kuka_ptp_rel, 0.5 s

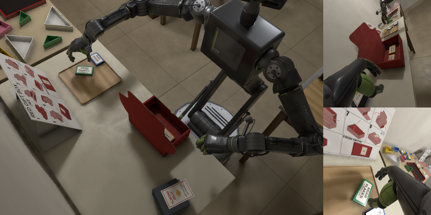R joints 55 63 -48 80 43 -75 55, 554 -520 100, -1 0 -100, 74 -67 -1, 65, tips 15 7 125, 24 87 125, 7 87 125, -10 40 66, -21 39 59. L joints 25 64 -15 118 92 -67 -23, 420 240 152, 10 -15 -98, -53 83 -18, 30, tips 15 -24 124, 23 -69 126, 6 -69 125, -10 -40 66, -22 -39 59. Torso joints 414. Base. Camera 881 418 1171, -37 -37 -85, -76 65 5

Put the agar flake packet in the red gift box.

R: PTP_REL {A1 -1.88, A2 -0.20, A3 -0.26, A4 -0.25, A5 -0.73, A6 1.87, A7 1.07}
R: GRIP(96.0)
R: SET_thumb({thumb_x 0.0, thumb_y -16.0, thumb_z -1.0})
R: SET_index({index_x -0.3, index_y 16.2, index_z 0.0})
R: SET_middle({middle_x 0.0, middle_y 16.8, middle_z 0.0})
L: GRIP(30.0)
